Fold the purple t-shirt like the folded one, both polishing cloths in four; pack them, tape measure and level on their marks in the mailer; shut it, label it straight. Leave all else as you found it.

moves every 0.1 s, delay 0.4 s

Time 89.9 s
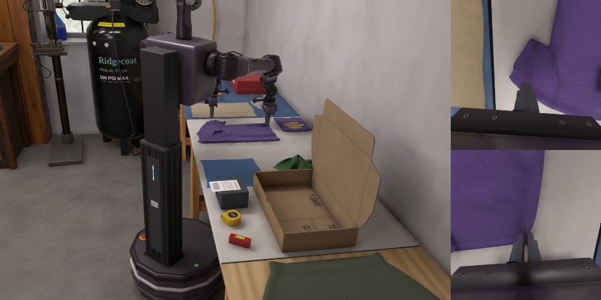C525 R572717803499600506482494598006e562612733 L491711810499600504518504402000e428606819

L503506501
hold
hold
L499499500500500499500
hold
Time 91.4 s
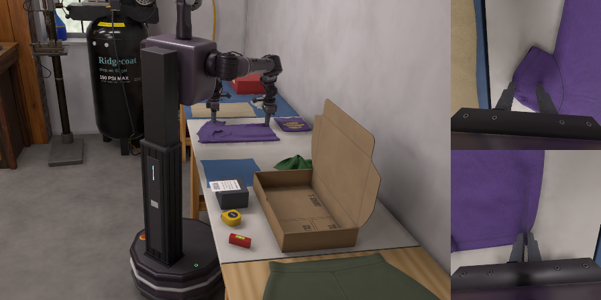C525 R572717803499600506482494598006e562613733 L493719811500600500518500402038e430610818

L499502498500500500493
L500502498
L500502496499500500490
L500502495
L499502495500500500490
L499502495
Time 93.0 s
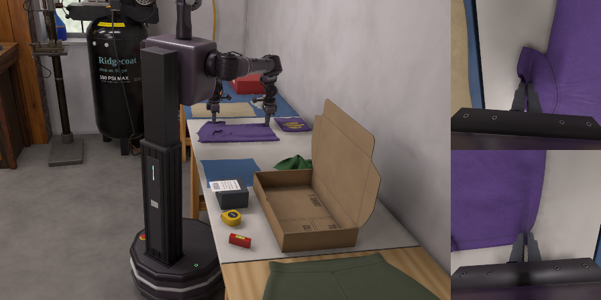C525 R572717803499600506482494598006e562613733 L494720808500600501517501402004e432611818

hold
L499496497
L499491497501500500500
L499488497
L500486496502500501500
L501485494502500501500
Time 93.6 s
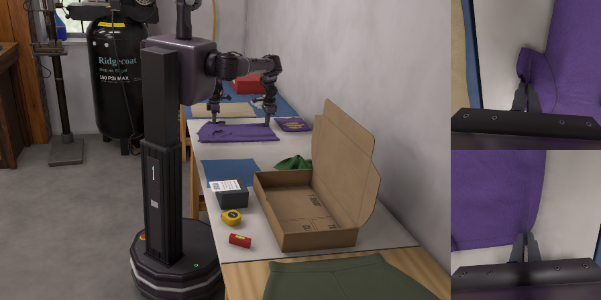C525 R572717803499600506482494598006e562613733 L494719807500600501517501402004e432611818

L501485492502500501500
R500497497501500501500 L501484490502500501500
R500494495503500501500 L502484488503500501500
R501493493504500501500 L503484485503500501500
R501494492504500501500 L504484482503500500500e511492498
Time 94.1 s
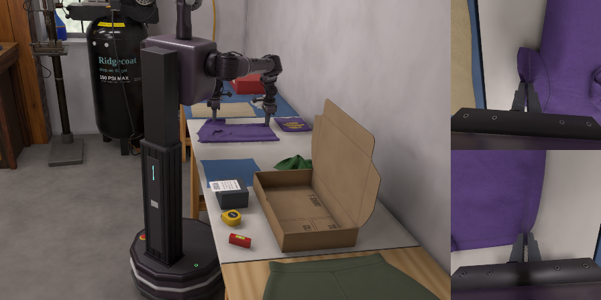C525 R572717803499600506482494598006e562613733 L494712805499600504517504402004e432608818

R501494491504500501500 L504484480503500500500e513490498
R501494491504500501500 L504486477503500501500
R502494491504500501500 L505488475503499501500e523486493
R502495490504500501500 L505490474503500501500e527484491
R501496489505500501500 L505492472503500501500e526484490
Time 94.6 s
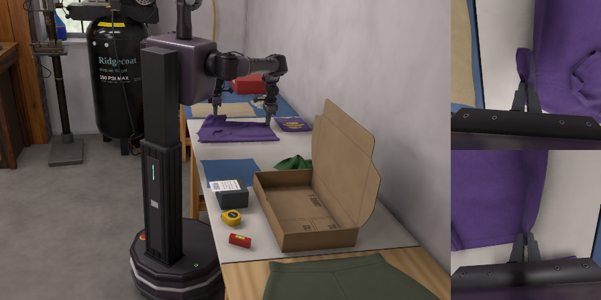C525 R572714800497599513482487598006e569610725 L496703797499600509517510402004e436603817

R501497488505500501500 L505494471503500501500e529488487
R502497489504500501500 L506495471503500501500e530491485
R501499489504500501500 L506498471503500501500e529490484
R501500490504500501500 L505502473503500500500e528496483
R501500490504500501500 L504503474503500500500e525503484
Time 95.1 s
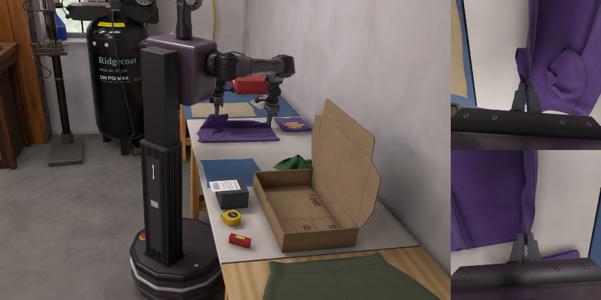C525 R574712795496598521483478596006e576608714 L499698782497599515517516403004e450595811

R501501491504500500500 L504506475503500501500e523507485
R500502491504500500500 L504508477503500501500e523509483
R500502492504500501500 L504509480503500500500e520510484
R500503493504500501500 L503511482503500500500e519510483
R500503494504500501500 L502512485502500500500
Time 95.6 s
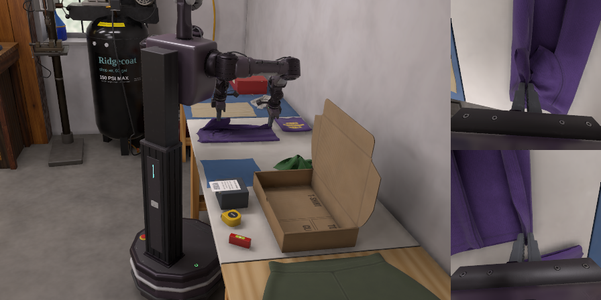C525 R574712790495596528483472594006e579608706 L501699768496598520517521404004e462594803

R500503495504500501500 L501512487502500500500
R500503496503500501500 L501512490503500500500
R499504497503500501495 L500513492
R499504498503500500500 L500512494502500500500
R499503498503500500500 L499511496502500501500e505515493
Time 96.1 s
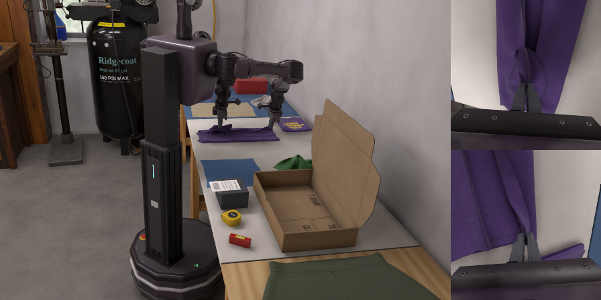C525 R575714786494593536484463592005e581610697 L503706758495596526517526405004e474600792

R499502499 L499510498502500501500
R499502499502500500500 L499509499502500500500
R499501500 L499505499
hold
hold
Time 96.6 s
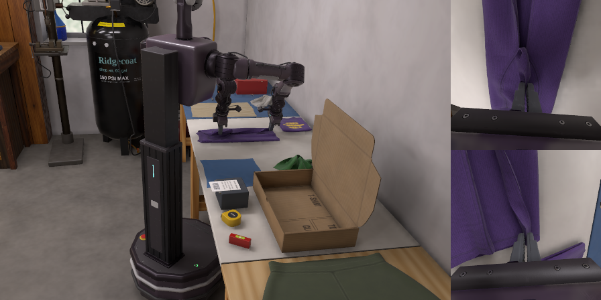C525 R575717785493591540484459590004e582612693 L504713755494595530517530406004e478607787

hold
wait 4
R498499501 L498499501
hold
hold
L499500500
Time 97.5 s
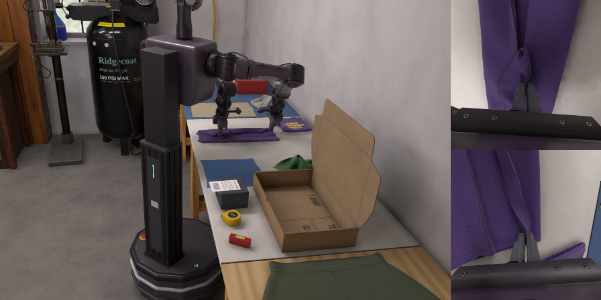C525 R575717785493591542484458589004e582612693 L504714755495595531517531406004e479608786

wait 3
R499499500500500500510 L498499500500500500511
R499499500500500500508
hold
hold
R499499499
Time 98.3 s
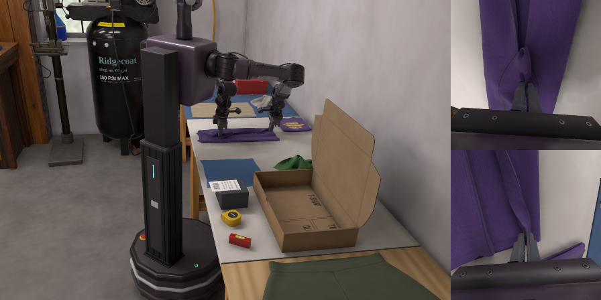C525 R575717785493591542484458589004e582612693 L503714755495595531517531406004e478608786

hold
R499499499500500500512 L499499499500500500515
R499498499
R499498498500500500524 L499499499500500500516
R499497498 L499498499
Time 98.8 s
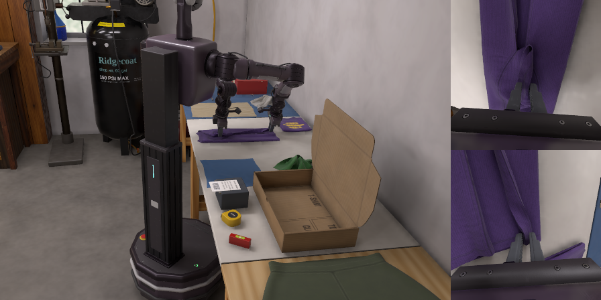C525 R575717785493591542484458589012e582612693 L503714755494595531517531406015e478608786

R499496497499500500500 L499496498499500499500
R499493495495500499500 L499493497496500499500
R499488492491500497500 L499489497494500499500
R497482490489500497500 L500483496493500498500
R497478489488500497500 L500479495493500498500
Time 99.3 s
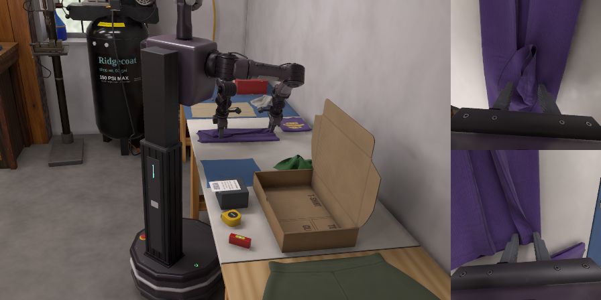C525 R575717784492591541484458589036e582612692 L503714755494595530517531406044e478607787

R498476489489500497500 L500479494493500498500
R498477489489500498500 L500480495493500498500
R497483490488500498500e494485520 L500485496493500499500
R498489494490500497500 L499490497494500499500
R499494497494500498500 L499495498496500499500
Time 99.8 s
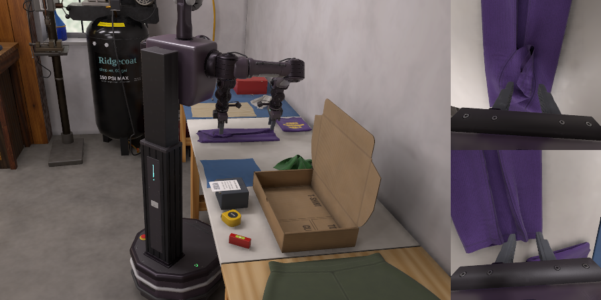C525 R575708780496597524483475595036e582605697 L504705753497598519517519403044e472602795

L499498499
hold
hold
hold
hold
